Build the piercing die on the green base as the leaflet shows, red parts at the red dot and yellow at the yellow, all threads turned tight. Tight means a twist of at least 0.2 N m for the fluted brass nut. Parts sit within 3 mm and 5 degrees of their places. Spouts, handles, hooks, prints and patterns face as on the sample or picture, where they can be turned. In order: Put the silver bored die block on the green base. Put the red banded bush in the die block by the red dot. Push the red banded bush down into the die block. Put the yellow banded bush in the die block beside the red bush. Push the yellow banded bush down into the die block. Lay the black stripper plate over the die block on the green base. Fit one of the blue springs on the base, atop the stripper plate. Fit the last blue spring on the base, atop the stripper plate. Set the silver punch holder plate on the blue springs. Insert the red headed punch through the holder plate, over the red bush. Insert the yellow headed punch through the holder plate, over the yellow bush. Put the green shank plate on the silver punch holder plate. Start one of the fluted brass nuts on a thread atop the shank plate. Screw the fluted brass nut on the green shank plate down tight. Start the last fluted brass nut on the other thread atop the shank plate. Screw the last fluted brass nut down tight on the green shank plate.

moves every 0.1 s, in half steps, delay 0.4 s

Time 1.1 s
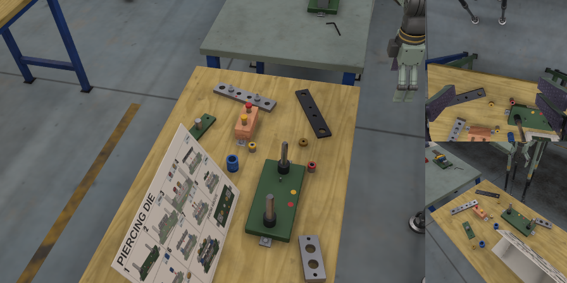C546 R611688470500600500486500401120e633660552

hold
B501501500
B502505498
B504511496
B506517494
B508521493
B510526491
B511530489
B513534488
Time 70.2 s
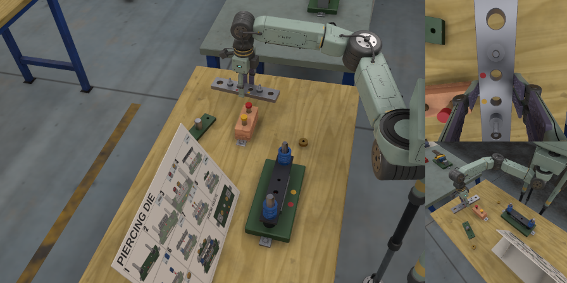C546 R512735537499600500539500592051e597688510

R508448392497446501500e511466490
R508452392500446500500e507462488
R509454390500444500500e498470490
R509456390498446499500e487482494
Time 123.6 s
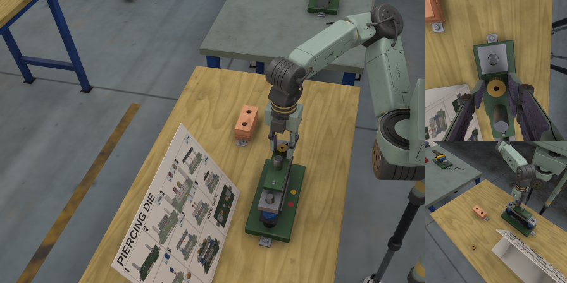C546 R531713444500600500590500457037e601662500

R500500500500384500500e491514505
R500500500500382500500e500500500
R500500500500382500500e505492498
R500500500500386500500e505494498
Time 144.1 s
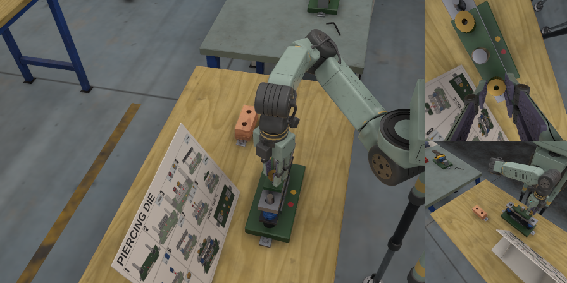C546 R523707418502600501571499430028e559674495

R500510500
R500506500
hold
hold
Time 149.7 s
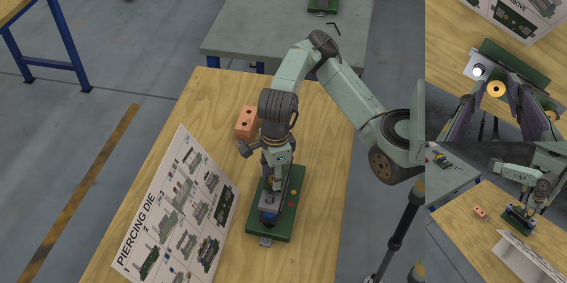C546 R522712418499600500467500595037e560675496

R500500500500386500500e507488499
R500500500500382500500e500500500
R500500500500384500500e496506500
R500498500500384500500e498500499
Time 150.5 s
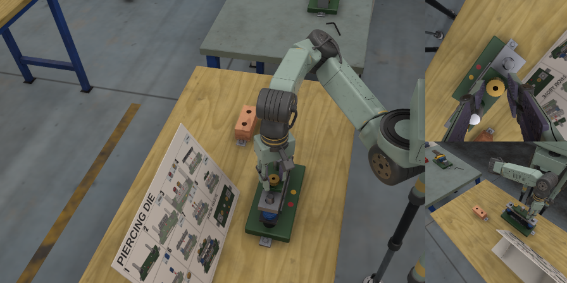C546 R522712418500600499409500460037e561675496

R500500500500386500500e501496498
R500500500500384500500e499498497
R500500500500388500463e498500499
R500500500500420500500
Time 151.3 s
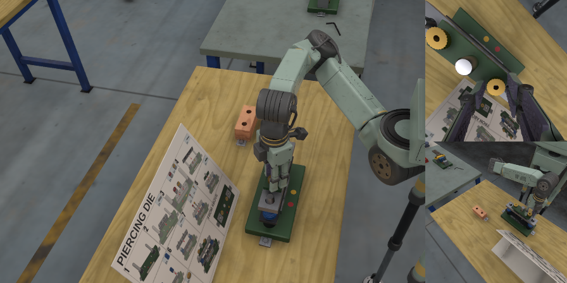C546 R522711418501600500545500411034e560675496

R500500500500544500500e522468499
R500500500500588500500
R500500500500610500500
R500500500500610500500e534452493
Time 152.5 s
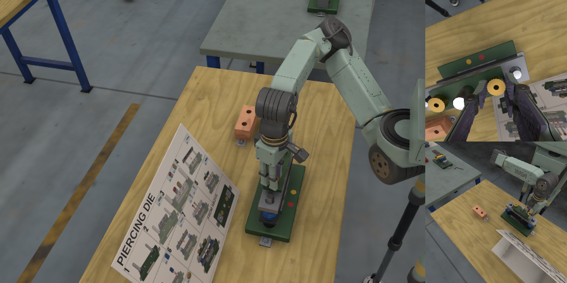C546 R523712418501600500431500428028e567665495

R499502497500610500500e500500500
R497502497500608500500e497506503
R496502498500610500500e495508502
R496502498500608500500e493508501
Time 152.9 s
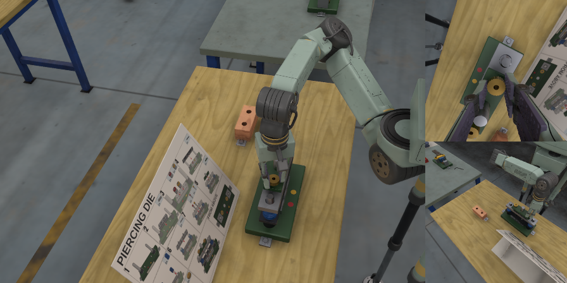C546 R523712418500600499400500498028e567665495

R496502498500612500500e495506502
R496502498500610500500e498500499
R496502498500608500500e501496498
R496502498500610500500e496502498
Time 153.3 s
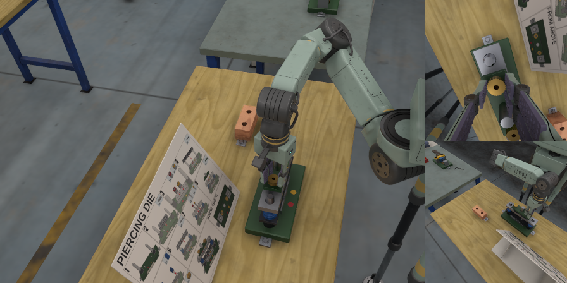C546 R523712418500600499427500568028e567666496

R496502498500608500500e494504499
R498502499500610500500e496500498
R497502501500608500500e498500499
R497502501500608500500e496502498
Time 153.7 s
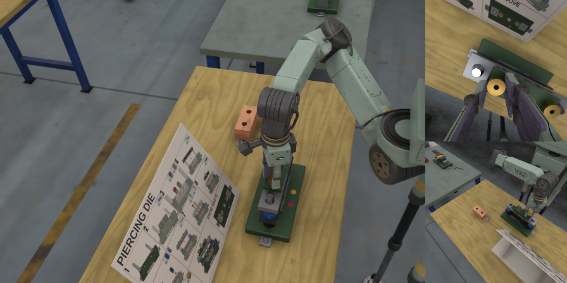C546 R523712418499600500497500600028e567666495

R497502501500610500500e494506499
R497502501500612500500e503492497
R497502501500610500500
R497502501500604500510e517472492
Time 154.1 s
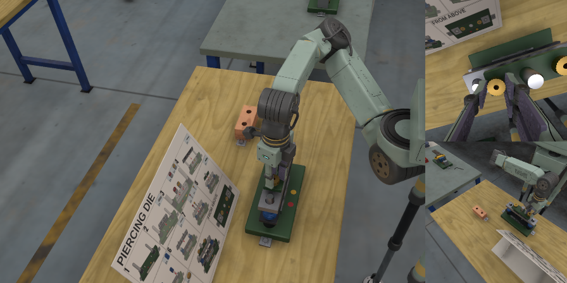C546 R523712418499600500568500574028e567666495

R497502501500566500509e499498497
R499502502500526500500
R500500500
hold
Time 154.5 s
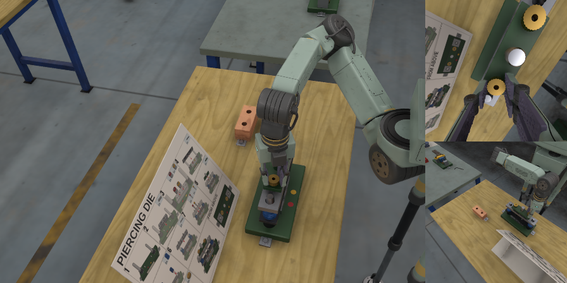C546 R523712418500600501600500504028e568663494

hold
hold
R500500500500454500500
R500500500500408500500e460558511
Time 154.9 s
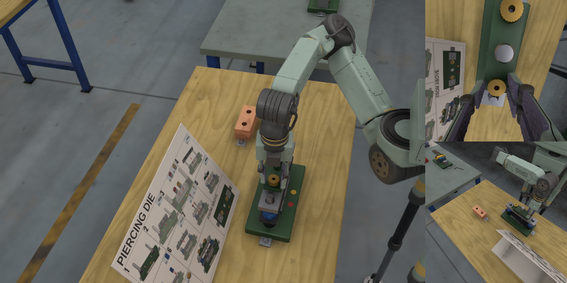C546 R522712418500600501599500484037e569663494

R500500500500386500500
R500500500500382500500e463554505
R502500501500382500500e480528500
R500500500502384501500e493510501
R500500500500382500500e502500501
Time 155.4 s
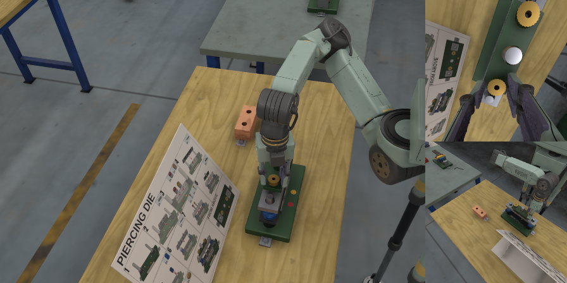C546 R522712418500600501599500514037e565668495

R501500498500386500500e504496502
R500500500500384500500e502500501
R500500500500382500500e504498502
R500502500500386500500e504496500
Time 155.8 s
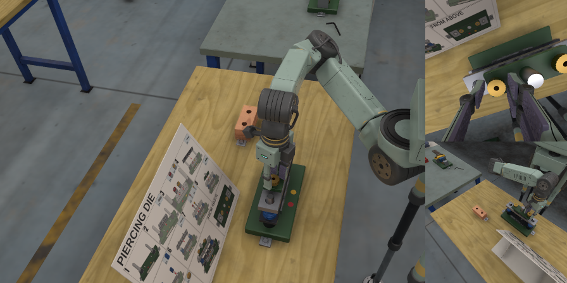C546 R522712418499600500556500583037e560676496

R500500500500384500500e506492501
R500500500500384500500e502498501
R500500500500384500500e497504501
R500500500500382500500e496506500
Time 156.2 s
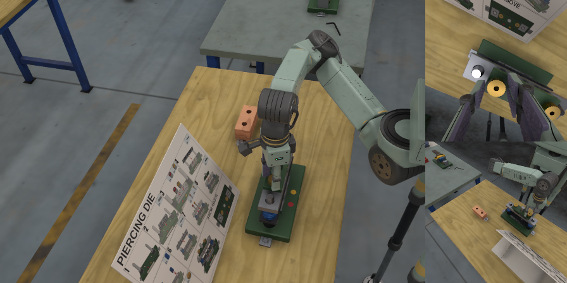C546 R522712418499600500477500597037e560675496

R500500500500382500500e500500500
R500500500500384500500e502498501
R500500500500384500500e498500499
R500500500500384500500e496504500
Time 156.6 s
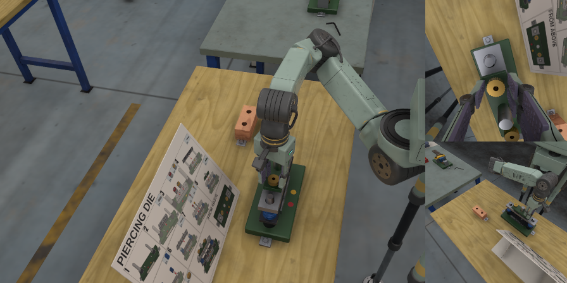C546 R522712418500600499413500550037e561675496

R500500500500384500500e498500499
R500500500500384500500e501496498
R500500500500384500500e498500499
R500500500500384500500e496502498
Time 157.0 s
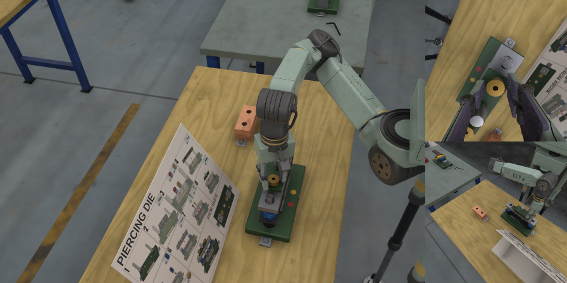C546 R522712418500600499405500469037e561675496

R500500500500382500500e500498500
R500500500500382500500e501496498
R500500500500392500463e494506499
R500500500500420500500
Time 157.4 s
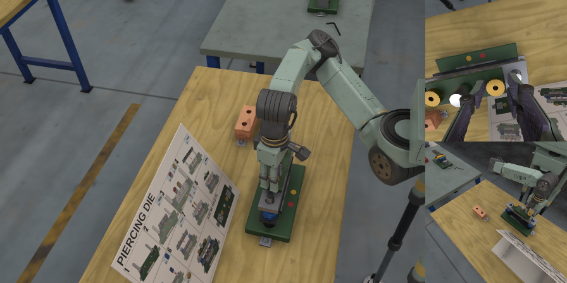C546 R522712418501600500458500409037e560675496

R500500500500452500500
R500500500500480500500
hold
hold
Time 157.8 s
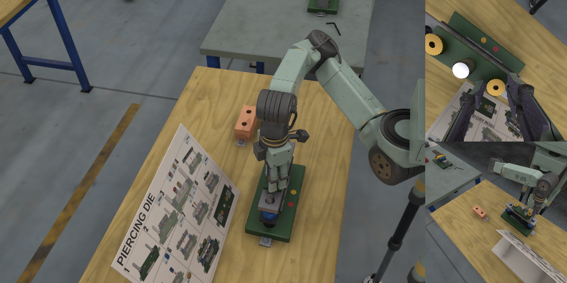C546 R522712418501600501537500407036e559675496

R500500500500544500500e520472500
R500500500500586500500
R500500500500608500500e548432495
R500500500500610500500
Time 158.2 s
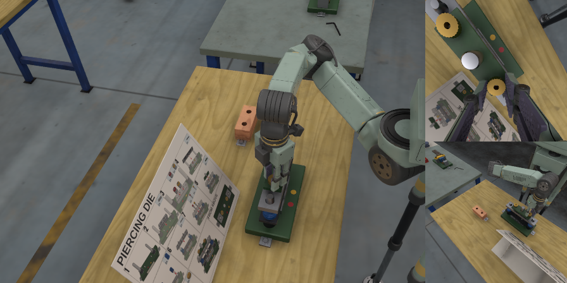C546 R522712418500600500557500418029e557679496

R500500500500612500500e527464494
R501500498500610500500e503496499
R501500498500608500500e495508502
R501500498500608500500e500502500
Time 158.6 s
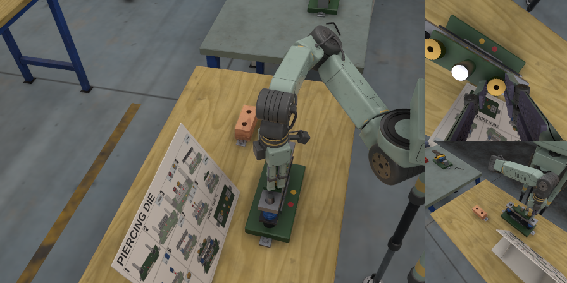C546 R522712418501600500513500401028e563670496

R499500497500610500500e502498501
R499500497500608500500e497502501
R499500497500610500500e497504501
R499500497500610500500e500502500
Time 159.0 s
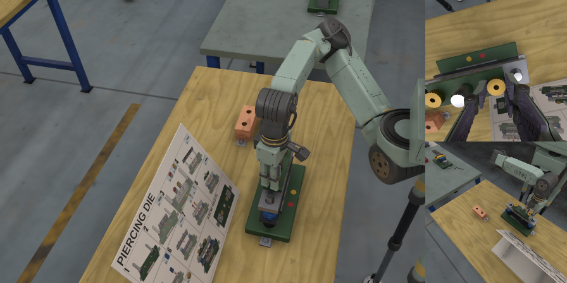C546 R522712418501600500439500421028e567666495

R499500497500612500500e503496499
R497500497500608500500e497502501
R497500497500612500500e496502500
R496500498500608500500e498500499
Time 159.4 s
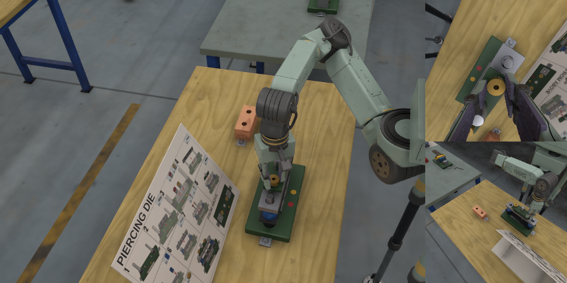C546 R523712418500600499401500487028e567666496

R496500498500610500500e500498500
R496500498500608500500e496502500
R496500498500612500500e496504500
R496500498500608500500e498500499
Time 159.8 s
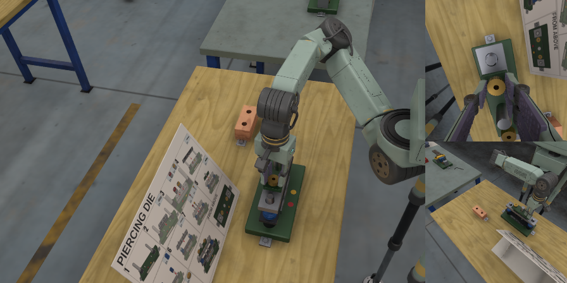C546 R523712418500600499421500561028e567666496

R496500498500610500500e500498500
R496500498500610500500e496500500
R496500500500612500500e494504499
R497500501500610500500e498500499
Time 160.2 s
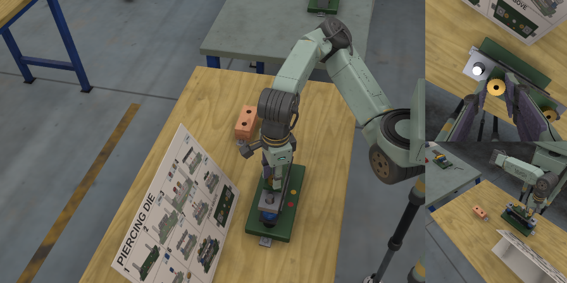C546 R523712418500600500486500599028e567666495

R497500501500612500500e499498497
R497500501500610500500e496502498
R497500501500608500500e507486494
R497500501500602500510
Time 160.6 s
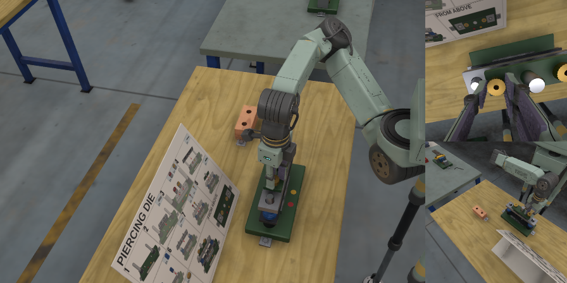C546 R523712418500600500560500580028e567666495

R499500502500566500508
R499500502500528500500
hold
hold
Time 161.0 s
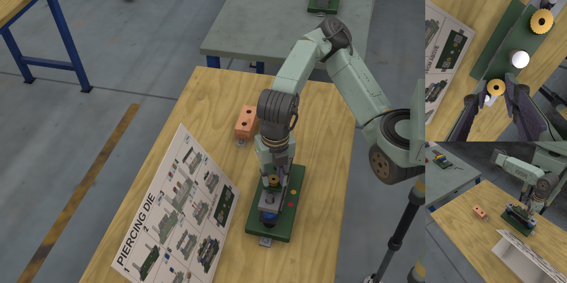C546 R523712418500600501599500514028e568664495

hold
R501500498500454500500e476532509
R500500500500408500500
R498502499500384500500
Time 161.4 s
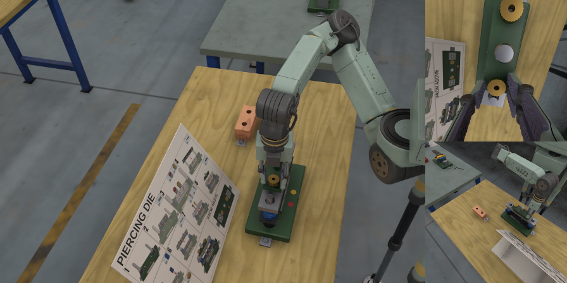C546 R522712418500600501599500484036e571659493

R500502500502382501500e450572509
R501500498502384501500e468544503
R500500500500384500500e490516502
R500500500500384500500e499504502
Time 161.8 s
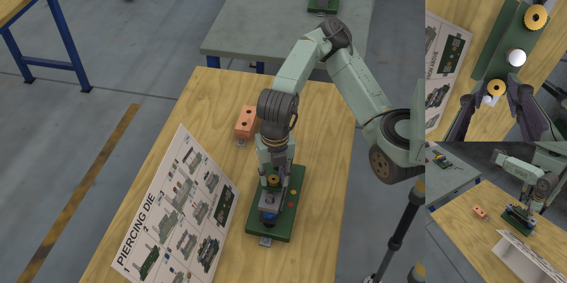C546 R522712418500600500597500524036e567665495

R500500500500382500500e499506502
R500500500500384500500e502500501
R500500500500384500500e504498502
R500500500500384500500e499504502
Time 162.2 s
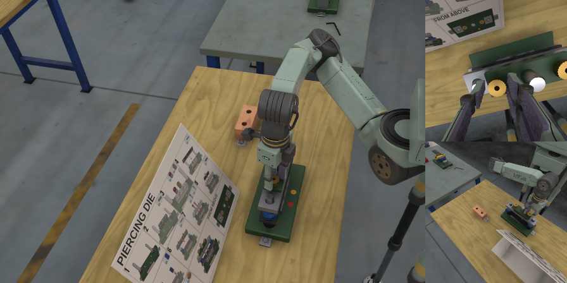C546 R522712418499600500547500588036e561674496

R500500500500386500500e497506501
R500500500500384500500e500500500
R500500500500382500500e502498501
R500500500500384500500e498502499
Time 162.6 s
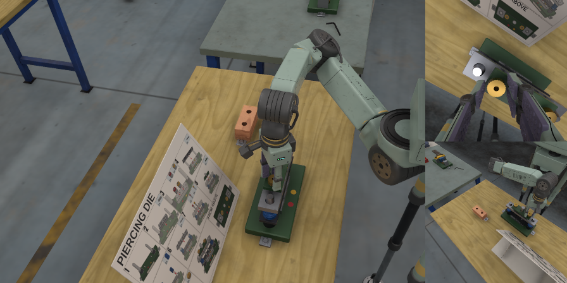C546 R522712418499600499467500594036e561675497

R500500500500382500500e496504498
R500500500500382500500e500498500
R500500500500384500500e501494498
R500500500500386500500e498500499
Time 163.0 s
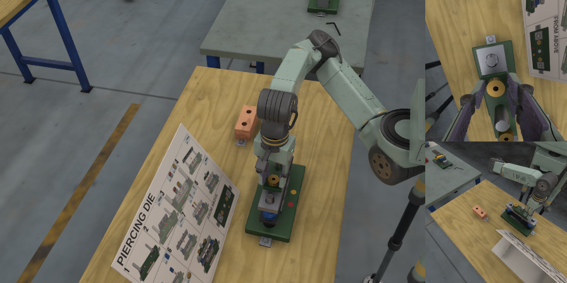C546 R522712418500600499408500540036e561675497

R500500500500386500500e496502498
R500500500500384500500e498498499
R500500500500382500500e501494498
R500500500500384500500e496502498
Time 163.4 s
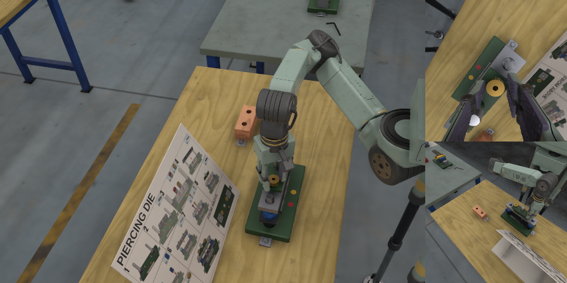C546 R522712418500600499409500460036e560675496

R500500500500382500500e496504498
R500500500500382500500e500498500
R500500500500390500464e500498500
R500500500500420500500
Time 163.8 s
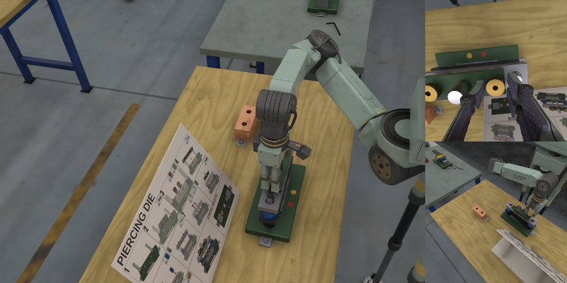C546 R522712418501600500467500405036e560675496

R500500500500454500500e491514500
R500500500500480500500
hold
hold
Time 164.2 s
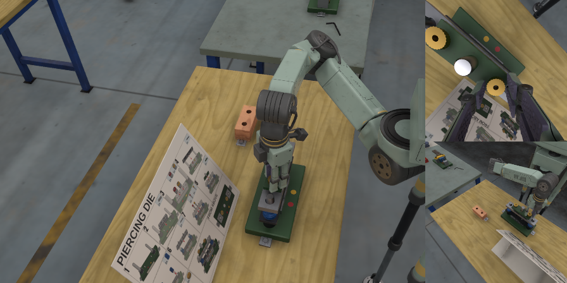C546 R522712418501600501545500411032e560675496

R500500500500544500500
R500500500500588500500e537446496
R500500500500610500500
R500500500500608500500e533454495
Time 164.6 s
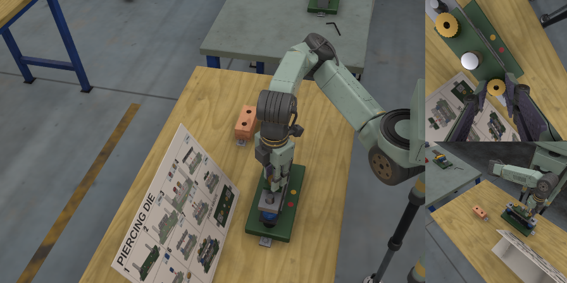C546 R522712418500600501557500418028e558677496

R500500500500608500500e517478497
R501500498500610500500e507492499
R501500498500610500500e500502500
R499500497500612500500e497504501
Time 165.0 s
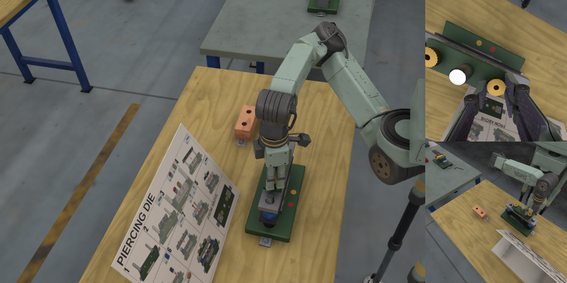C546 R522712418501600500502500400028e564669496

R499500497500608500500e500500500
R499500497500608500500e502498501
R499500497500610500500e497502501
R499500497500610500500e496504500
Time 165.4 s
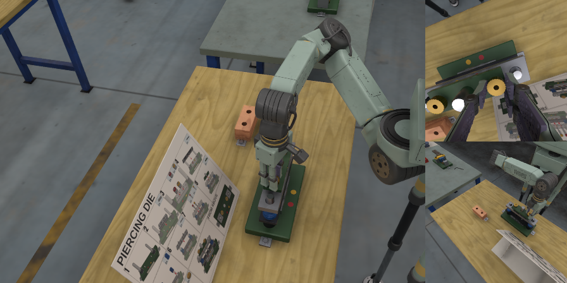C546 R523712418501600500430500428028e567666495

R499500497500610500500e498500499
R497500497500608500500e501498498
R497500497500610500500e498500499
R496500498500608500500e496504500
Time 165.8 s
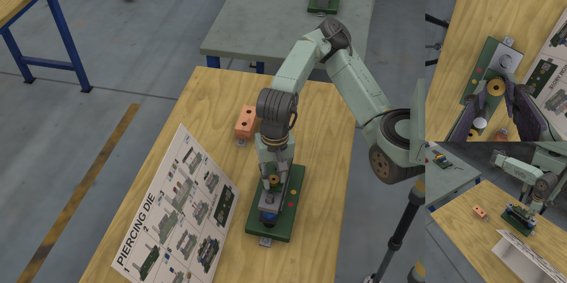C546 R523712418500600499400500498028e567666496

R496500498500610500500e498498499
R496500498500610500500e499496497
R496500498500608500500e496500498
R496500498500610500500e494504499
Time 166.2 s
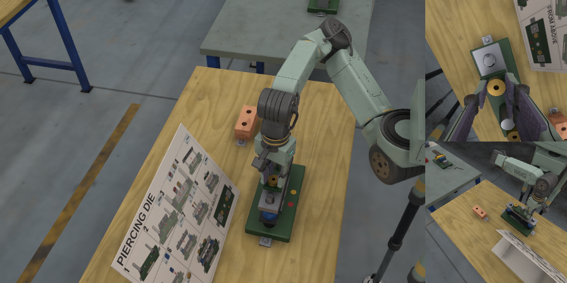C546 R523712418500600499427500569028e567666496

R496500498500612500500e496500498
R496500498500610500500e498498499
R497500501500608500500e496504500
R497500501500608500500e494506499
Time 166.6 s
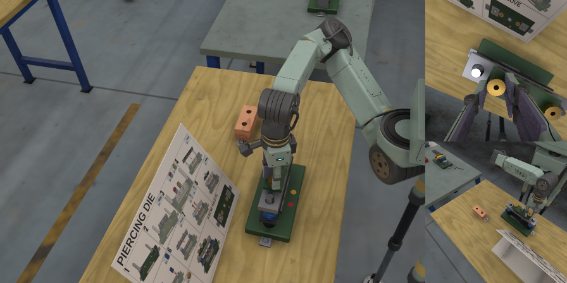C546 R523712418499600500497500600028e567666496

R497500501500608500500e502492496
R497500501500610500500e502492496
R497500501500612500500e514476493
R497500501500604500510
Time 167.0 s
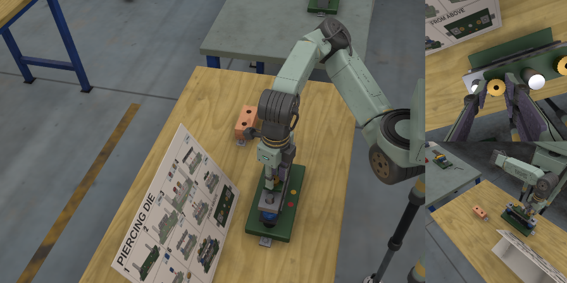C546 R523712418499600500568500573028e567666495

R499500502500566500509
R500500500500528500500
hold
hold
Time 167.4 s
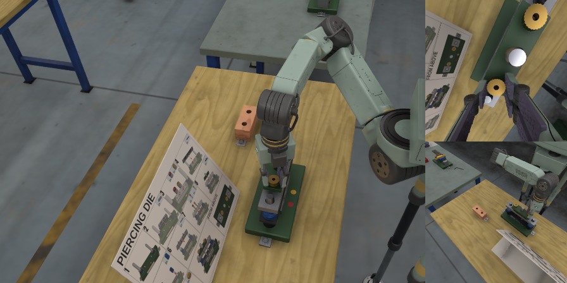C546 R523713418500600501600500505028e568664495

hold
R500500500500454500500e475536511
R499500502500408500500
R498502499500386500500
R500502500500382500500
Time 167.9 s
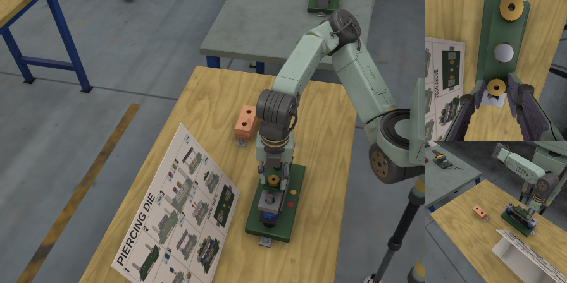C546 R522713418500600501599500484037e571659493

R501500498500384500500e465550504
R500500500500384500500e480528500
R500500500502384501500e493510501
R500500500500382500500e502500501
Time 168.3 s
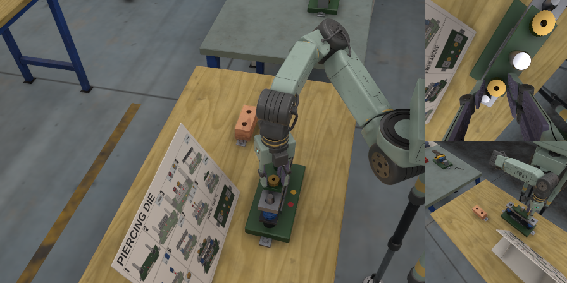C546 R522713418500600500594500534037e565668496

R500500500500384500500e504498502
R500500500500384500500e501502503
R500500500500384500500e497504501
R500500500500384500500e502500501
